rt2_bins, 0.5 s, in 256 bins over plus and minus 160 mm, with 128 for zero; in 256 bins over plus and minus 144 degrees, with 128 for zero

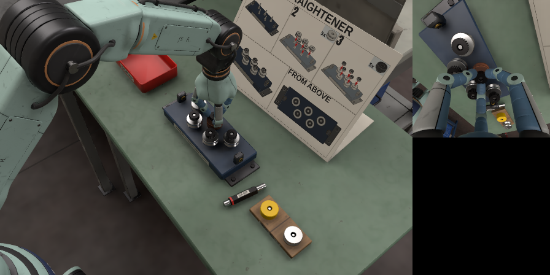R 566 -36 77, 0 0 -100, 38 -93 0, 19, tips 0 -17 146, 15 8 146, -16 9 146. Base. Camera 108 -456 876, 41 40 -82, 70 -72 -1

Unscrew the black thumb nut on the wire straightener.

0 128 128 128 128 128 181 247 128 128 128 128 128 128 128 128 128 128 128 128
